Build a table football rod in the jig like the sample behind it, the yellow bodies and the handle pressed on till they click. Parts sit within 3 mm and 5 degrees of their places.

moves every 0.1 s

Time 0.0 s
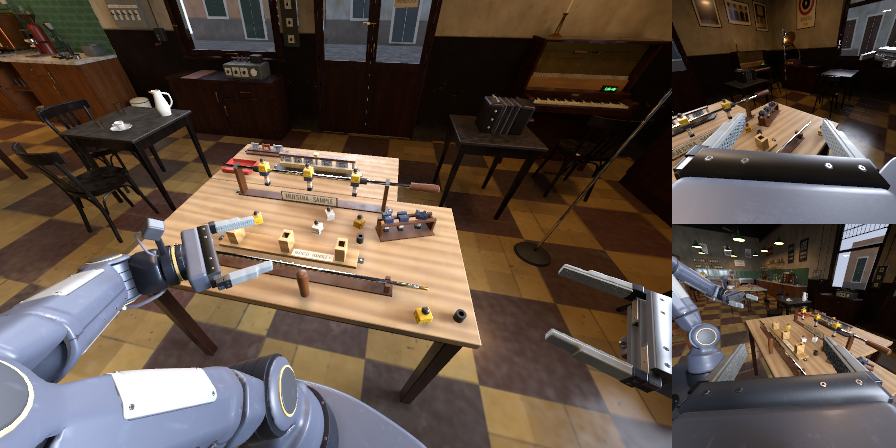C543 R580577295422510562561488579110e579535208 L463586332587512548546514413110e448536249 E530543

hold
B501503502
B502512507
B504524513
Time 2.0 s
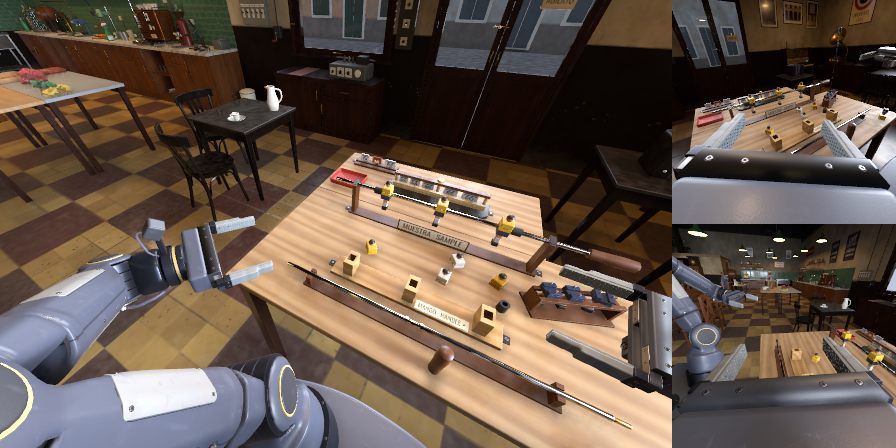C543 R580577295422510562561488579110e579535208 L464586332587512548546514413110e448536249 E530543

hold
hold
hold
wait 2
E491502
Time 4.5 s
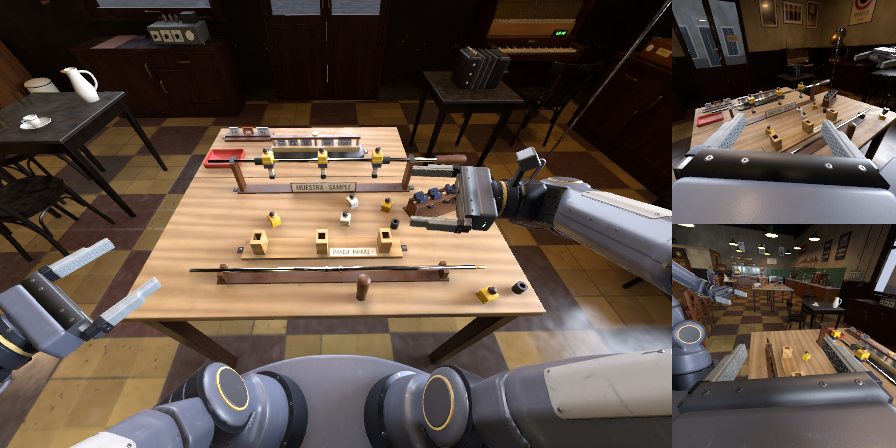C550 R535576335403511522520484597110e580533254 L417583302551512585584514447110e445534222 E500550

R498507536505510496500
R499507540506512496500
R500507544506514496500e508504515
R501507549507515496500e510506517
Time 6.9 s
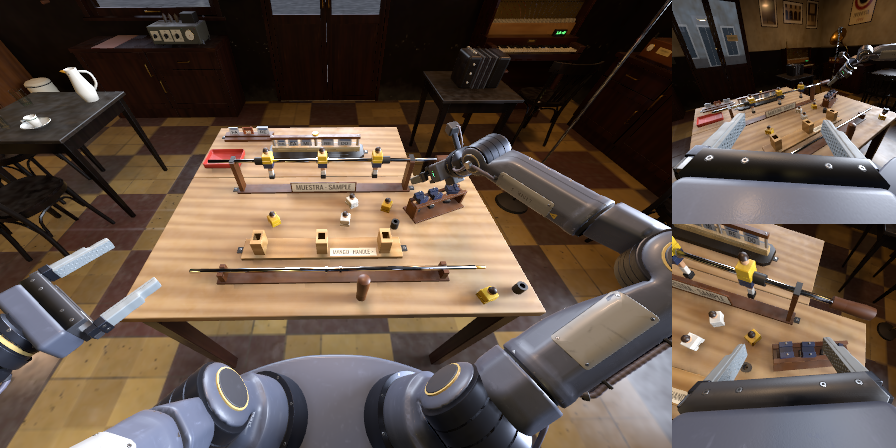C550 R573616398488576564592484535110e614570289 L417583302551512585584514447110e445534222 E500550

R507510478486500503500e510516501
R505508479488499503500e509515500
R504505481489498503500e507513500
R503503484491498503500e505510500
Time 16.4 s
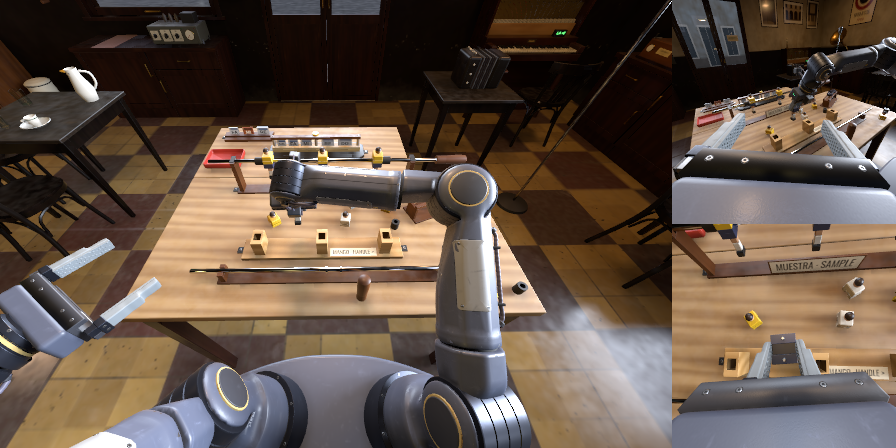C550 R469625372490585552599506509033e551570326 L417583302551512585584514447110e445534222 E500550

R449500483500504501500
R450500482501504501500e449509497
R453502483501503501500
R456504485501503502500
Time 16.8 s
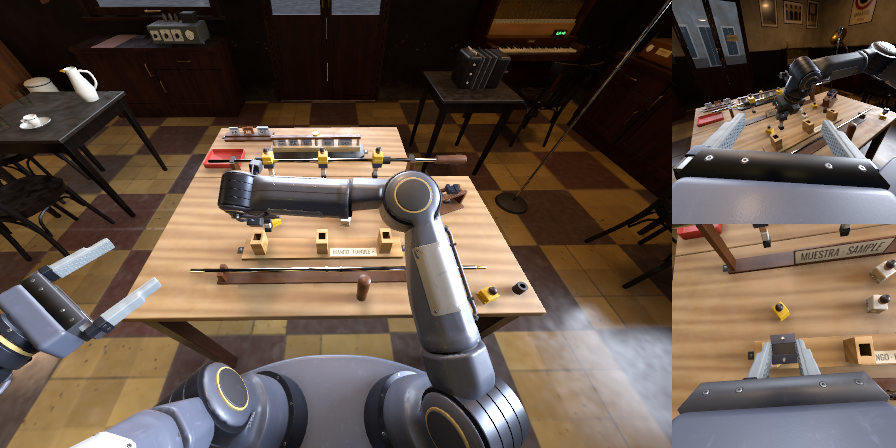C550 R447626365493585553600506504033e530573325 L417583302551512585584514447110e445534222 E500550

R473507490
R490510495
R500507499
R502502500500500500500
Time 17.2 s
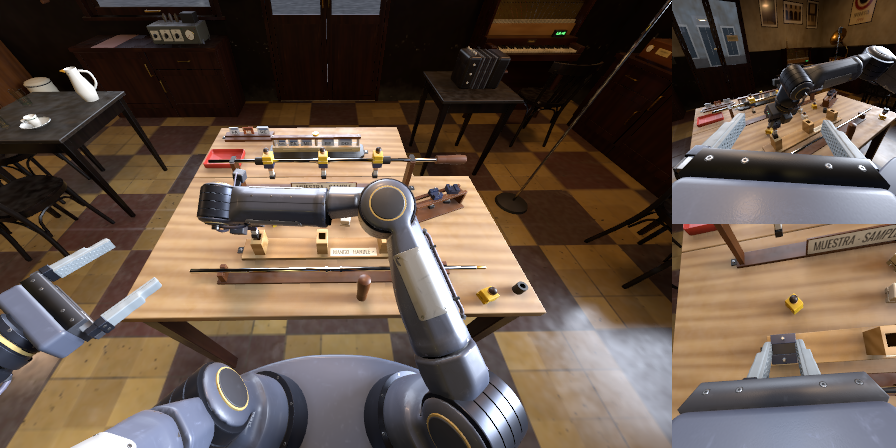C550 R440630363492584553600508502033e522576324 L417583302551512585584514447110e445534222 E500550

hold
hold
R501499499
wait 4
R502499499
hold
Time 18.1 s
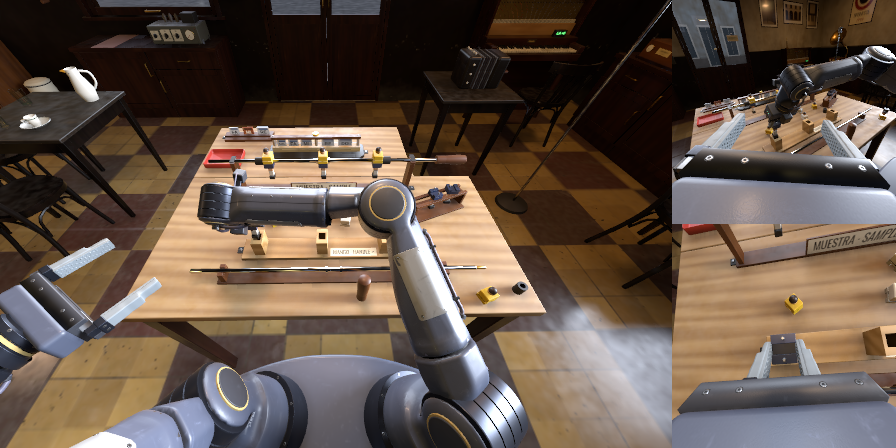C550 R440630363493584553600508502033e522576324 L417583302551512585584514447110e445534222 E500550

hold
hold
R501500499
R502501498500500499500
R502503498
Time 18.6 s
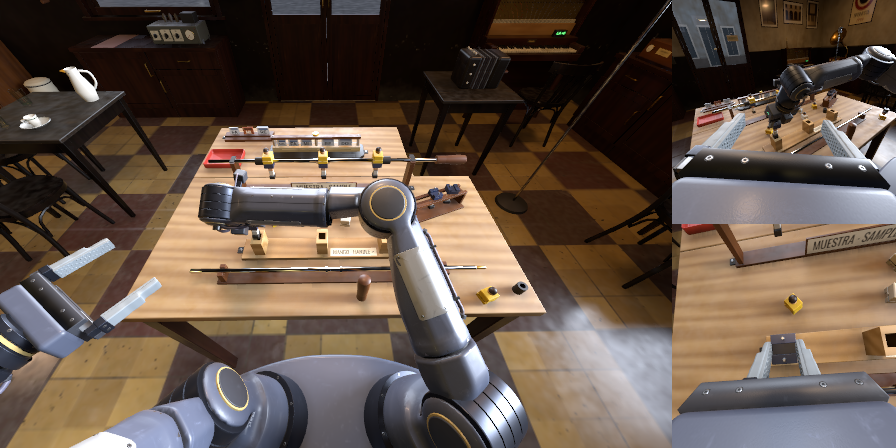C550 R440630363493584553600507502033e522576324 L417583302551512585584514447110e445534222 E500550

R501503498
R503502497
R504501497
R501504499497500497500
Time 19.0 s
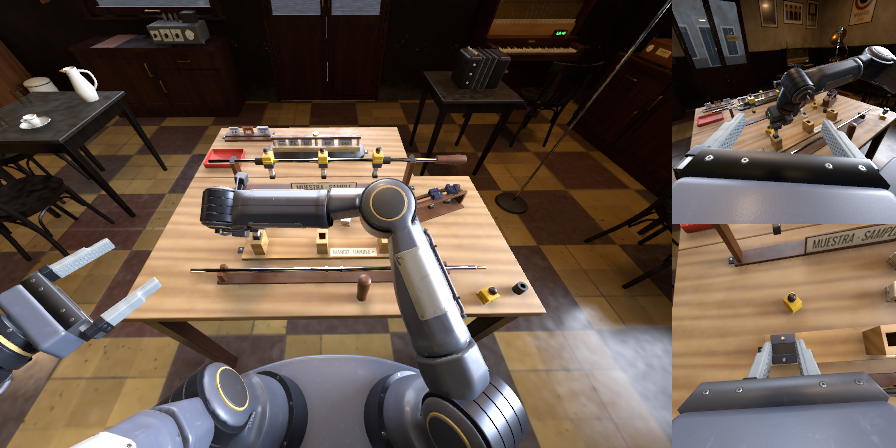C550 R441631362493584554600507502033e523576324 L417583302551512585584514447110e445534222 E500550

R498507502494500494500
R498507501495500495500
hold
hold
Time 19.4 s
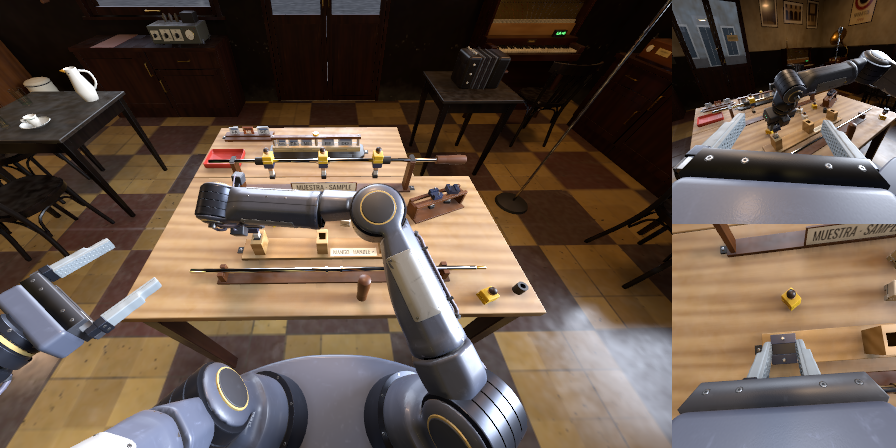C550 R440634363497587549600502502033e519579324 L417583302551512585584514447110e445534221 E500550

hold
R500512500499500499500
R500525500498500498500
R500529500498500498500
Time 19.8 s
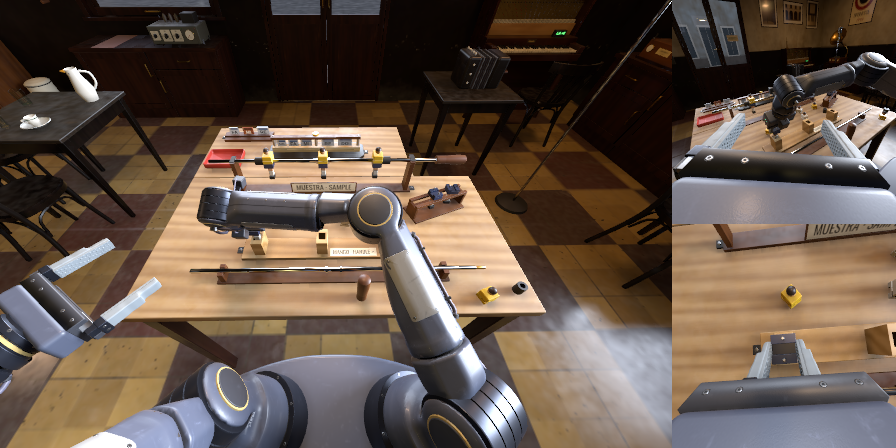C550 R440639363499588548600501502033e518581324 L417583302551512585584514447110e445534222 E500550

R500522500499500499515
R501512500
R501503499
hold
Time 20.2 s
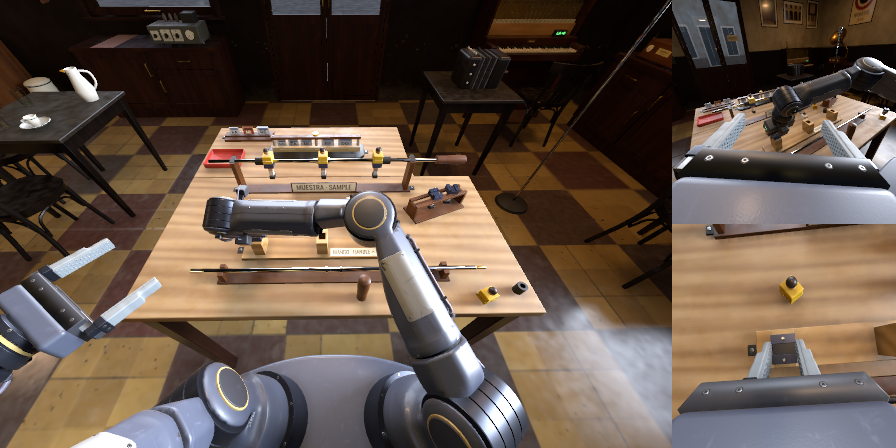C550 R440645364500588547600500502039e517584325 L417583302551512585584514447110e445534222 E500550

hold
hold
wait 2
R502485496
R505469495
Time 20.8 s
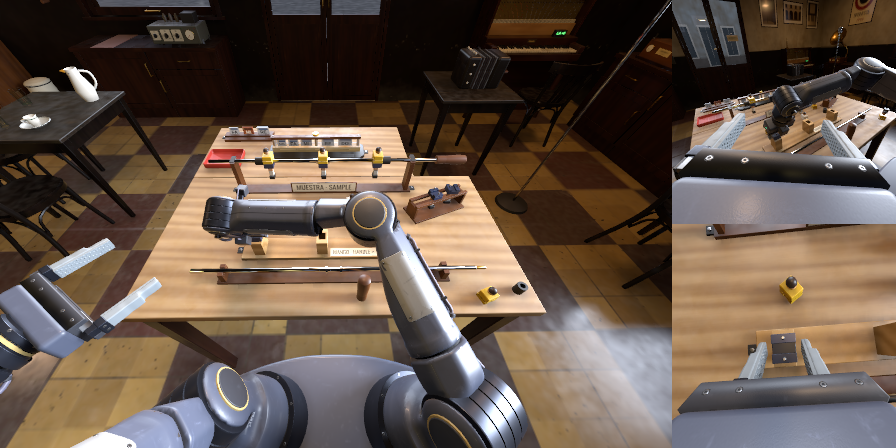C550 R440643363500588547600500502048e517583325 L417583302551512585584514447110e445534222 E500550

R514458498500499500500
R526458504500498500500
R540470510500498500500
R550485514500498500500e550489509
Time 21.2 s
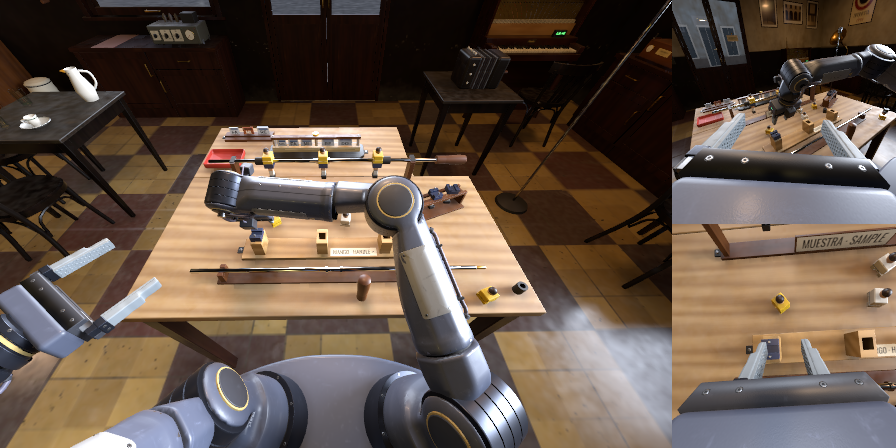C550 R449628365498588547600500504048e528574325 L417583302552512585584514447110e445534222 E500550

R555495515500497500500e554494509
R554497515500497500497
R555497516500497500500
R555498515499497500500
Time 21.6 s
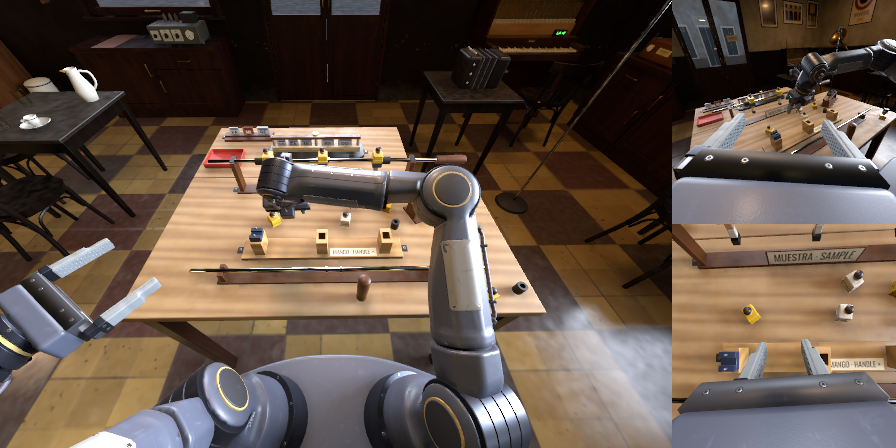C550 R472626371496588547600500508048e551571327 L417583302552512585584514447110e445533222 E500550

R555498515499497500500
R554498515500497500500e549500492
R555498516500497500500e547502490
R556498516500497500500e546502487
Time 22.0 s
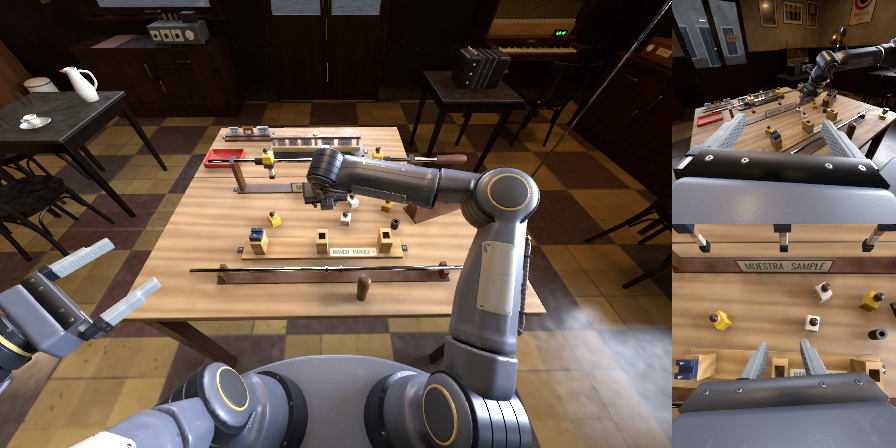C550 R495626378494588546599500513045e572570323 L417583302552512585584514447110e445534222 E500550

R554497515500497500500e542501485
R553497515500497500500e539502484
R555498516500497500500e537504483
R554498515500497500500e534505482
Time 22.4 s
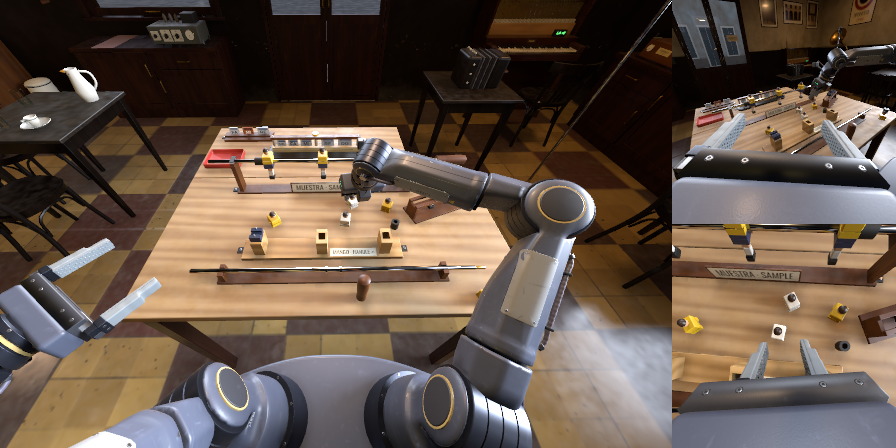C550 R518625385492588546598500518045e589571316 L417583302551512585584514447110e445533222 E500550

R554498515500497500500e531506482
R555497516501497500500e529507483
R553498515500497500500e526508484
R555498516500497500497e523510486
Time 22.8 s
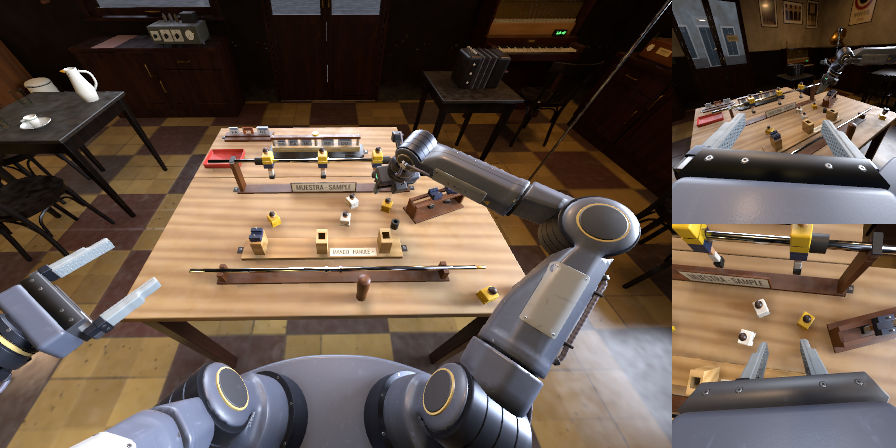C550 R540624392489588546598500522045e601574309 L417583302551512585584514447110e445534222 E500550

R553498515500497500500e520511488
R553498515500497500500
R554498515500497500500
R554498515501497500500
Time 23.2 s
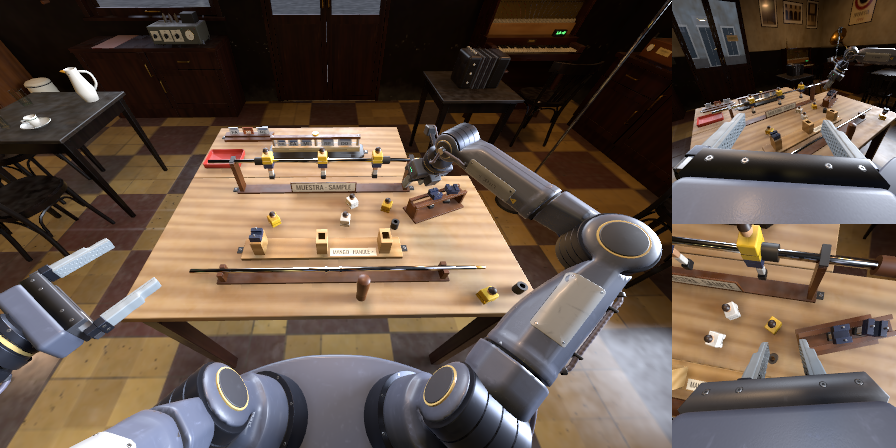C550 R563624399487589545596501527042e609579305 L417583302551512585584514447110e445534222 E500550

R553499515501497499500
R551501515500497499500
R546514514500497500500
R535527512
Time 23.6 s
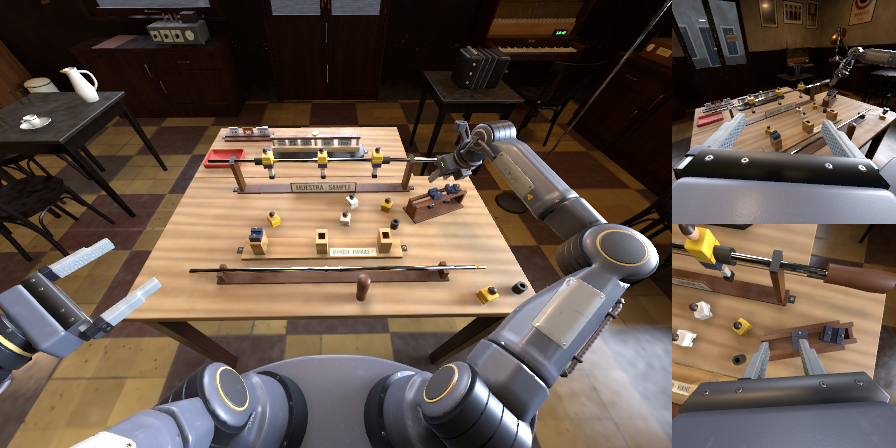C550 R584626406485588544595501531042e612585304 L417583302551512585584514447110e445533222 E500550

R521531509
R505524506
R499514502
hold
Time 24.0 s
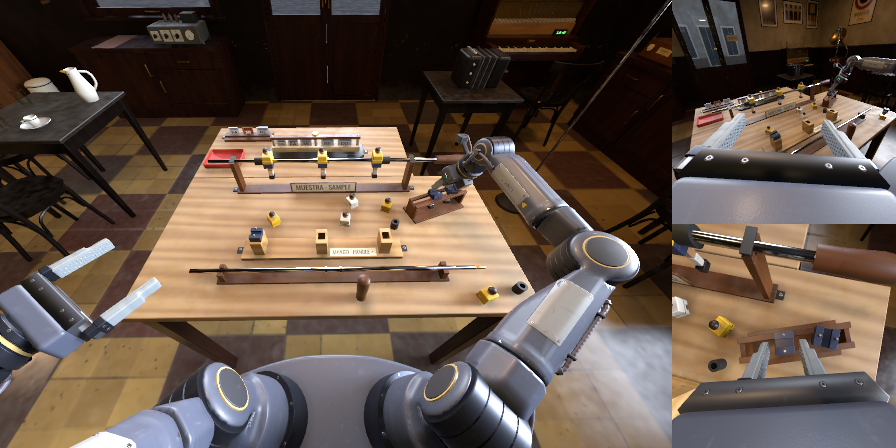C550 R589637409485588544595501532042e613591306 L417583302551512585584514447110e445534222 E500550

hold
hold
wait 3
R500499499500499500500
R500500500
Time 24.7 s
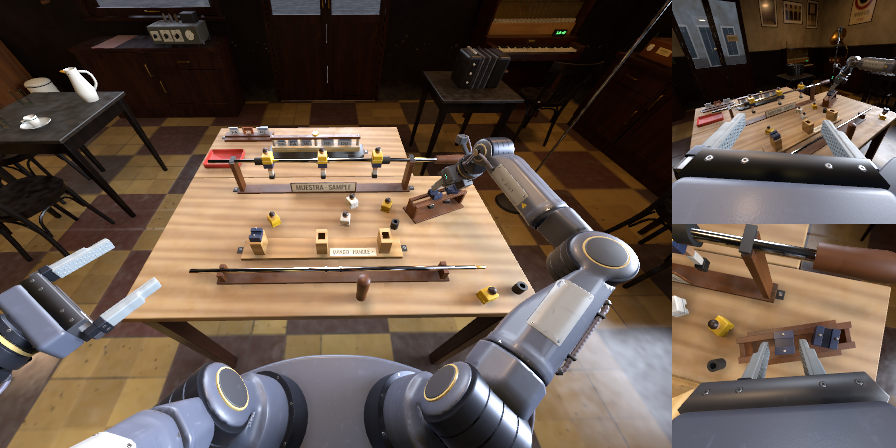C550 R590637409485588544595500532042e613591306 L417583302551512585584514447110e445534222 E500550

R499510502
R498520504500500500496
R497524505
R498519504
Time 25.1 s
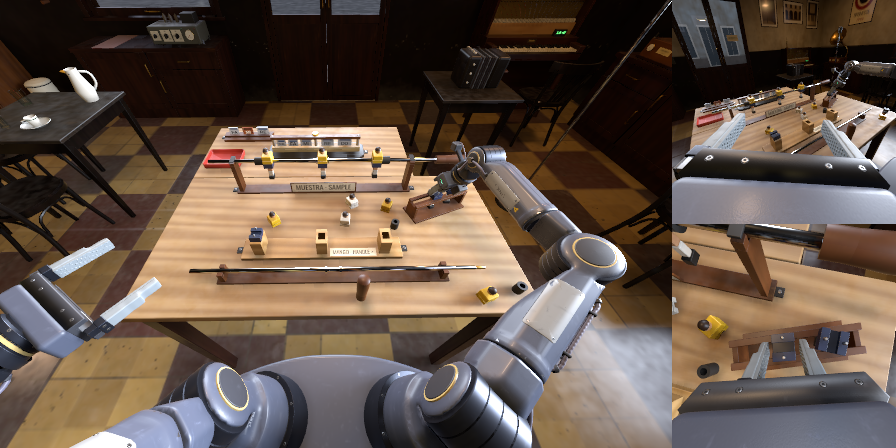C550 R589645411485588544595500532042e612595308 L417583302551512585584514447110e444533222 E500550

R499511501
hold
R499499499
R499499499500500500485
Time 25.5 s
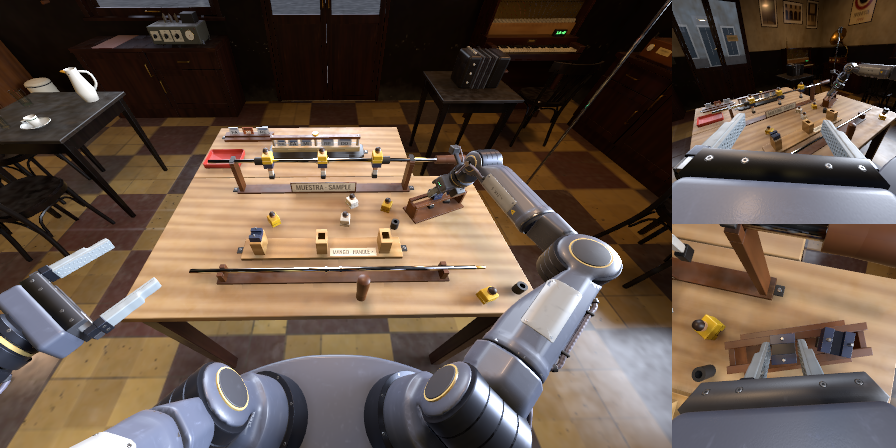C550 R589647411485588544595500532034e612597308 L417583302551512585584514447110e445534222 E500550

hold
R500499499
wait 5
R499499499
hold
hold
R499491498500497500500e500501500
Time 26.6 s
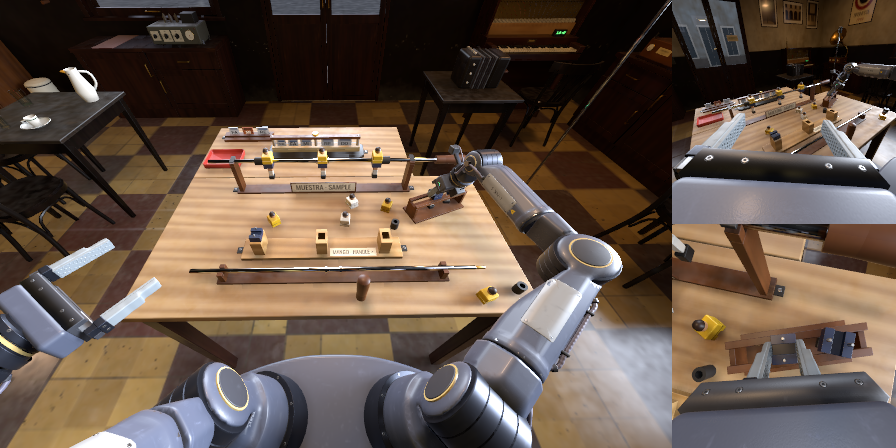C550 R589647411484588544595500532033e612597308 L417583302551512585584514447110e445533222 E500550

R499483498500494500500
R500481498
R500482499
R500485499
